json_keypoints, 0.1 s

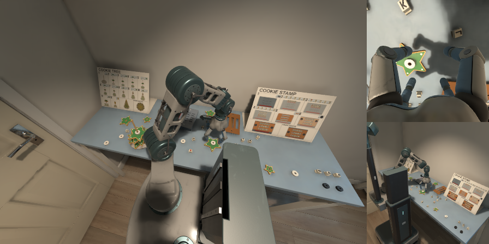R -146 -396 45, 0 1 -100, -70 -71 0, 104, tips 0 -61 158, 61 0 157, 0 61 157, -61 0 158. Base. Head -78 50. Camera -44 88 703, 13 -63 -77, -98 -21 0
{"arm": {"points": [-145.8, -397.2, 164.6, -102.5, -352.5, 44.8, -189.7, -440.3, 44.4], "thumb": [0.0, -61.3, 157.7], "index": [61.4, 0.0, 157.2], "middle": [0.0, 61.5, 157.4], "ring": [-61.1, 0.0, 157.6]}, "base": [0.0, 0.0, 0.000], "head": [-1.360, 0.872]}

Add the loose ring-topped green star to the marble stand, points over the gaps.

{"arm": {"points": [-145.9, -397.2, 160.6, -102.4, -352.4, 40.8, -190.0, -440.6, 40.4], "thumb": [0.0, -61.5, 157.7], "index": [61.8, 0.0, 157.2], "middle": [0.0, 61.9, 157.4], "ring": [-61.5, 0.0, 157.6]}, "base": [0.1, 0.0, 0.000]}
